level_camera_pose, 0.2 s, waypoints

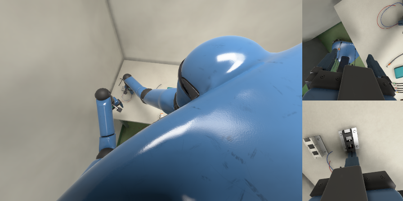R -193 870 543, 0 100 0, 99 0 -15, 1. L -260 694 279, 0 100 0, 71 0 70, 94. Camera 892, 0 89 46, 100 0 0
R452717386500600500599500485001 L435673320500600500571500570094

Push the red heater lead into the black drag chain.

R452717386500600500599500485013
